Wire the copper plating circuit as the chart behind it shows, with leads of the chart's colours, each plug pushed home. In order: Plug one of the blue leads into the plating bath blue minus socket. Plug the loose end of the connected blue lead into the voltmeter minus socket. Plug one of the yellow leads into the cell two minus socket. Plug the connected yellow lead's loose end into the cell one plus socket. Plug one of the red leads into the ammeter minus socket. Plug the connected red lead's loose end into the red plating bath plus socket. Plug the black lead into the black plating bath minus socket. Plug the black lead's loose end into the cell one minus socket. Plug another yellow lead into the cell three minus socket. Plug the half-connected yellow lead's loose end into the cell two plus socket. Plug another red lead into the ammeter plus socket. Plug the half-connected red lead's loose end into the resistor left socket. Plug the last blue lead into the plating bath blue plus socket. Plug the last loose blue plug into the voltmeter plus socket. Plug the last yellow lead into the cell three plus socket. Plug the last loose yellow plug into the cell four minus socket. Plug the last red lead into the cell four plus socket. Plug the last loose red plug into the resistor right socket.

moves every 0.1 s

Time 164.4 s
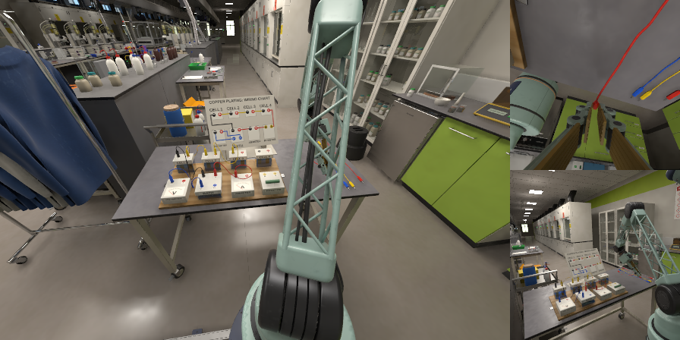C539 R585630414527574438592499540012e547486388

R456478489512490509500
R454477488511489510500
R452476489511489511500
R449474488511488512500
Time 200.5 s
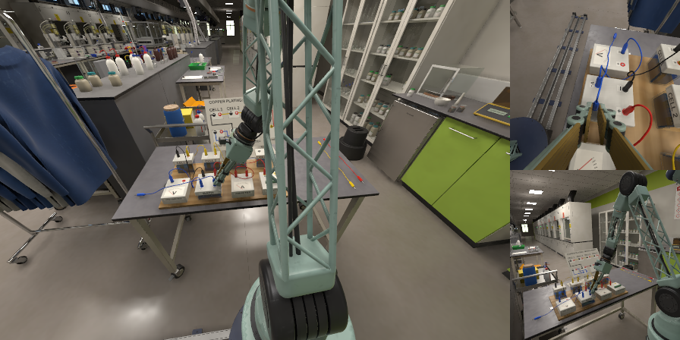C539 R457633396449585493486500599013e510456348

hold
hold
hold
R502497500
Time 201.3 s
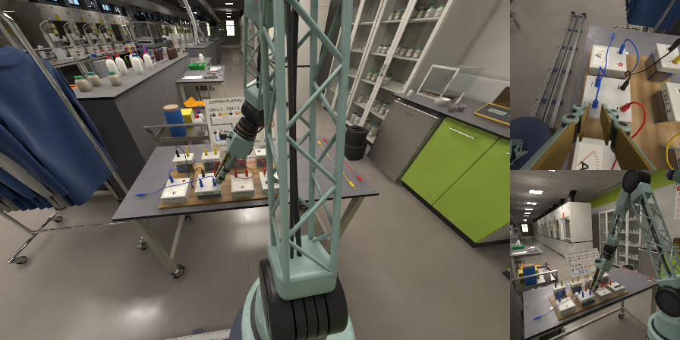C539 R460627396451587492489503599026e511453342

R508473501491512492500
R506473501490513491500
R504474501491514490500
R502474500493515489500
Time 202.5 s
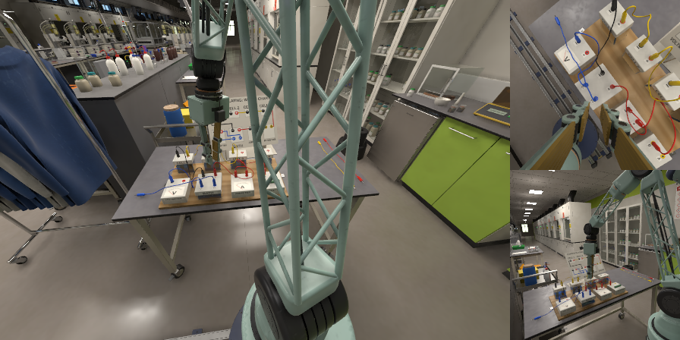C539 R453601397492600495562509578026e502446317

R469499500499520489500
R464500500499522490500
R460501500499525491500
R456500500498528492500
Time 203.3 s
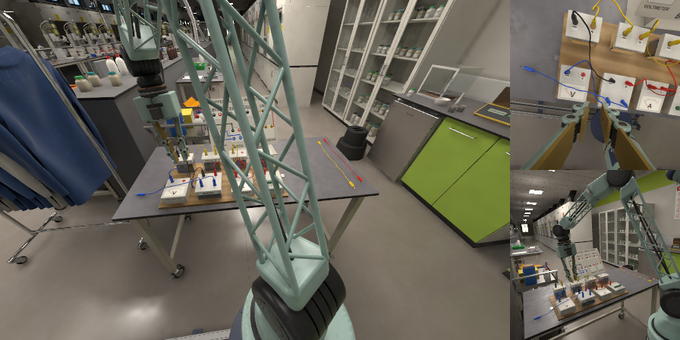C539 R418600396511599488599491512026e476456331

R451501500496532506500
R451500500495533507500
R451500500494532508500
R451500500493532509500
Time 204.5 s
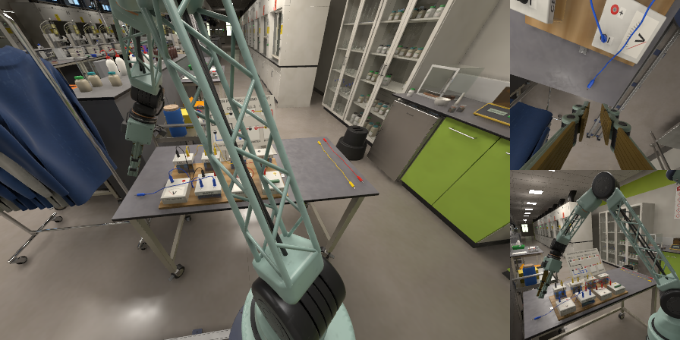C539 R365618395453587483532499405026e463466344

R487527503500521509500
R489526502500518507500
R492528502501514505500
R494531503501512504500
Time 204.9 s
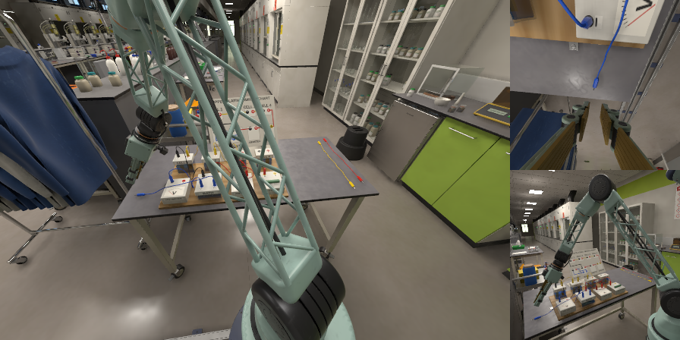C539 R360630395442582495507499400026e459468345

R497531502501508503500
R501529502501504502500
R502522502
R502514501
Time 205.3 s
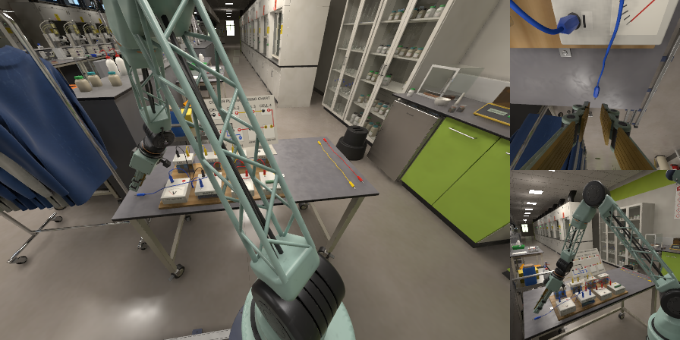C539 R359642395440580500499500400026e453474350

R501507501
hold
R500500500
R500500500
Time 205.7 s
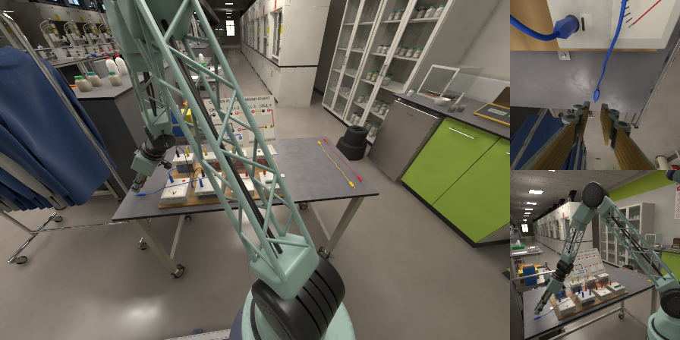C539 R359643395440580500499500400026e452475351

hold
R500503500
R500506500500501499500
R500512500
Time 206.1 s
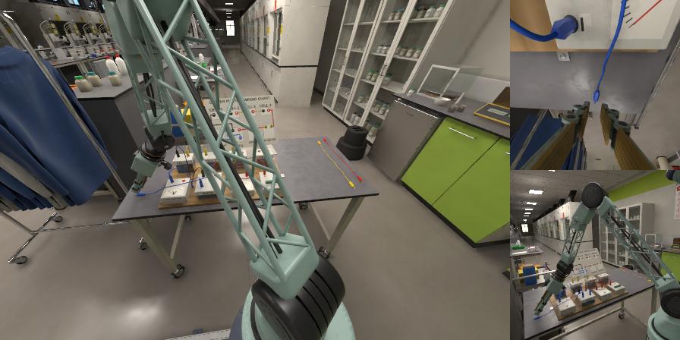C539 R359645395440580501499500400026e452475351

R500516500500501499500
R500518500500501499500
R500515499
R500510500
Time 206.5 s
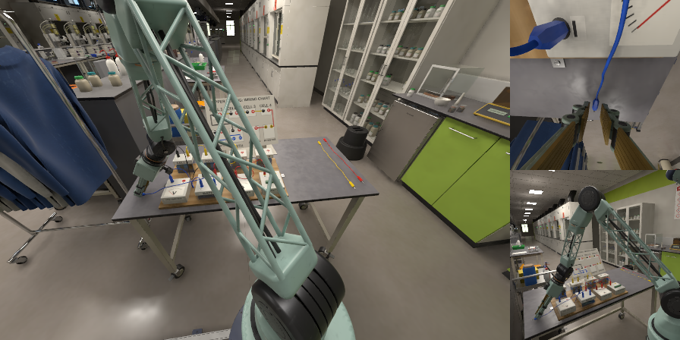C539 R359651395441581501498500400026e448479354

R500506500
R500503500
hold
hold
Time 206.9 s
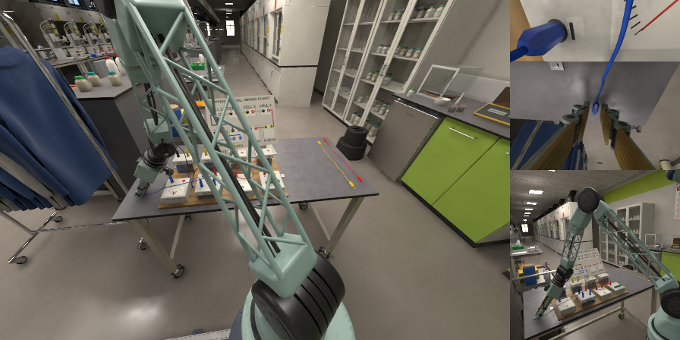C539 R359653396441581501498500400026e447480355

R500499499500500500474
hold
R500500500
hold
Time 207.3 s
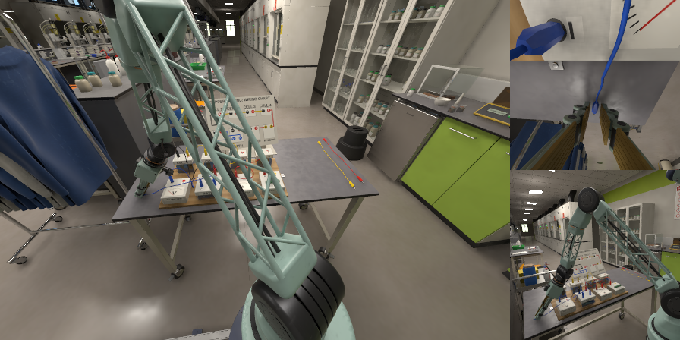C539 R359653395441581501498500400023e447480355

hold
hold
hold
hold
R500496500500496500500
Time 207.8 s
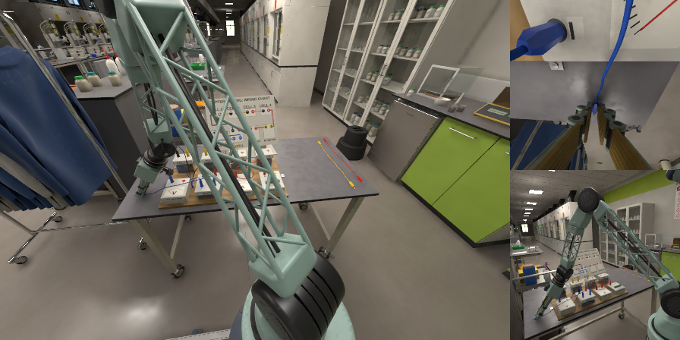C539 R359653395441581501498500400012e447480355

R501491500500492500500
R503486500500487499500
R505482500500483499500
R507479499499482498500
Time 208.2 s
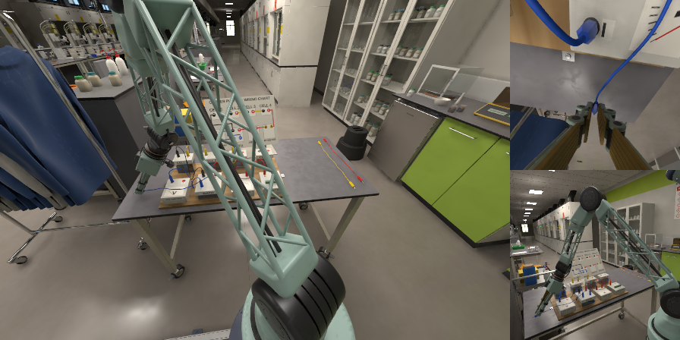C539 R360646395443582490518501402012e451479356

R510477498500484496500
R513475498501485493500
R516475496503489489500
R519477495504495485500
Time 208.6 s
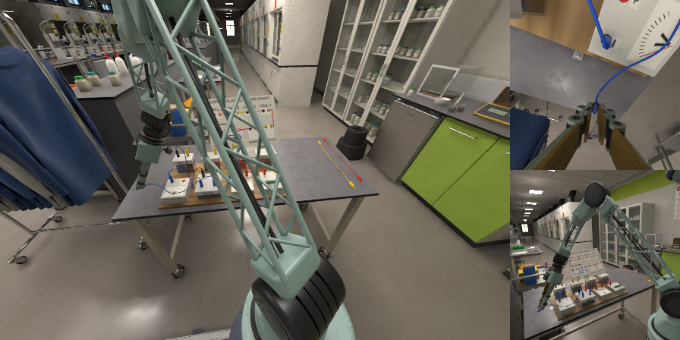C539 R365637394453586482535500406012e456474352

R520477494506499483500
R521477494507501482500
R521478493506502481500
R521479492506503481500
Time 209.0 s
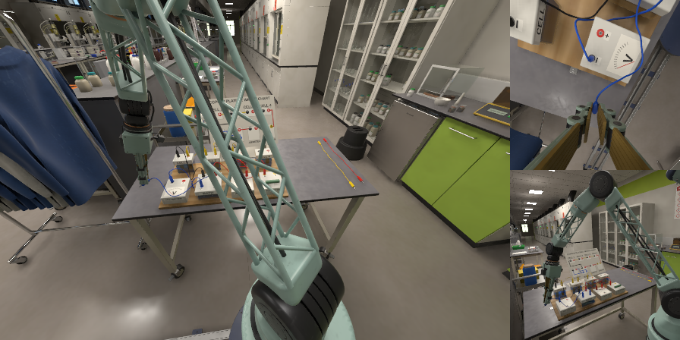C539 R376627392477597492534500406012e458466340

R521480493507504480500
R525477493508504476500
R529475493508505472500
R531478500508506469500
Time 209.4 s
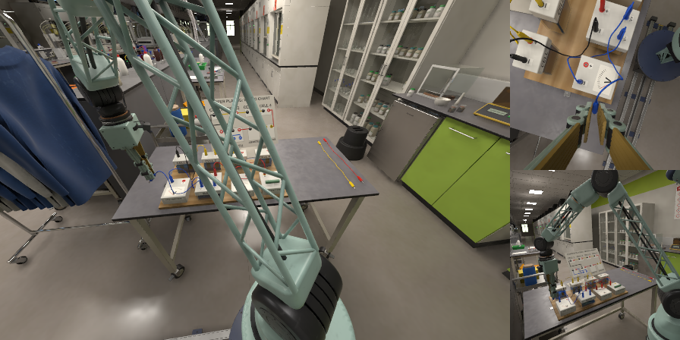C539 R387616389509600503528500404012e456463330

R531487510508506466500
R528499521507506466500
R524508528507506468500
R521515530506505471500
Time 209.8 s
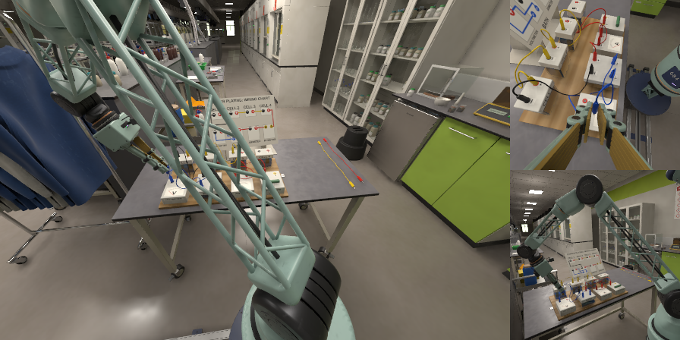C539 R399616399550586509519499402012e439474335

R518522527505504474500
R515526521504503479500
R509527513503501487500
R504524505502500493500
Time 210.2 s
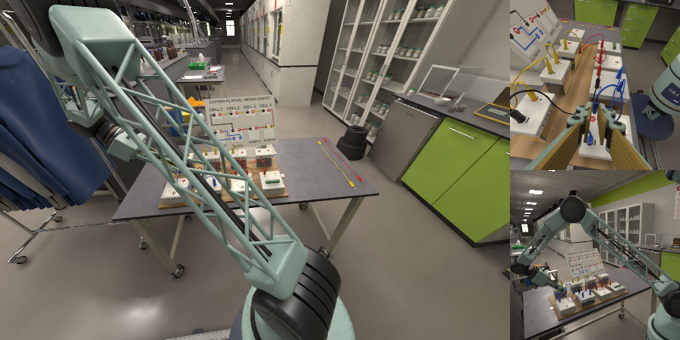C539 R404626407571570510514500401012e422493346

R501518500
R500512499
hold
hold
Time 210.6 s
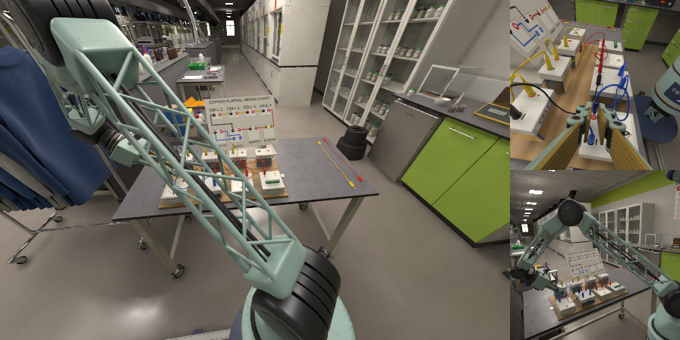C539 R404630407571569511515500401012e419497347

hold
R500503499
R500505499
R500507499501500500500
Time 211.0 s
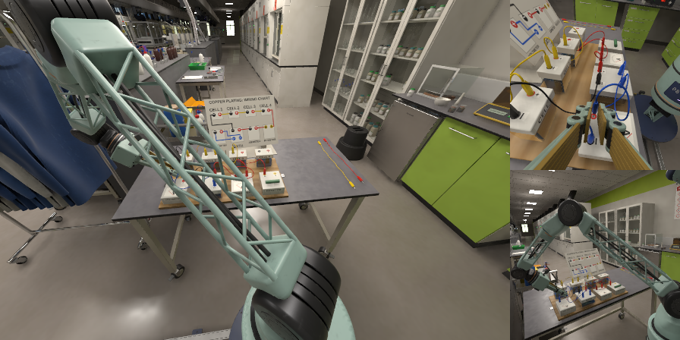C539 R404631407571569511514500401012e419497347

R500508500
R500509500
R500510500
R500509499
